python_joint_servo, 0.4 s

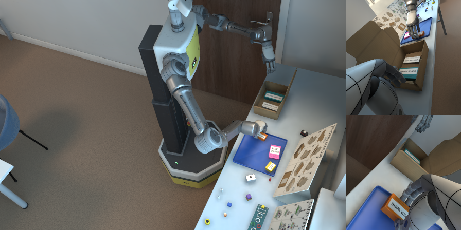R joints 46 55 -92 105 39 -19 8, 521 -164 811, 10 -2 -100, 29 96 1, 39, tips 15 28 133, 24 85 135, 7 83 135, -11 81 131. L joints 5 46 -15 119 64 -71 -28, 498 298 916, 0 0 -100, -49 87 0, 75, tips 11 -5 134, 25 -96 136, 7 -97 135, -11 -97 131. Torso joints 863. Base. Camera 620 -1325 2587, -29 54 -79, 94 29 -15
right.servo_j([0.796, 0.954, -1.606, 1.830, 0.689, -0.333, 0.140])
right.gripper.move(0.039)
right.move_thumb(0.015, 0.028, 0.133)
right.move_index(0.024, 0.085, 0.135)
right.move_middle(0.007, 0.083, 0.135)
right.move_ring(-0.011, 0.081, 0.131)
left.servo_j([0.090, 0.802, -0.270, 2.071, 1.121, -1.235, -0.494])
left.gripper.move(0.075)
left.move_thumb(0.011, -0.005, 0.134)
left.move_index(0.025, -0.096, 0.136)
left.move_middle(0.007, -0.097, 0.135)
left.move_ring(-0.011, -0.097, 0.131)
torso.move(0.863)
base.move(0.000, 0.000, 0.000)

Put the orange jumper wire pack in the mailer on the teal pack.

right.servo_j([0.882, 1.030, -1.622, 1.963, 0.707, -0.400, 0.196])
right.gripper.move(0.023)
right.move_thumb(0.015, 0.039, 0.131)
right.move_index(0.024, 0.079, 0.135)
right.move_middle(0.006, 0.073, 0.134)
right.move_ring(-0.011, 0.076, 0.131)
left.servo_j([0.088, 0.802, -0.269, 2.074, 1.120, -1.235, -0.494])
left.move_thumb(0.011, -0.006, 0.134)
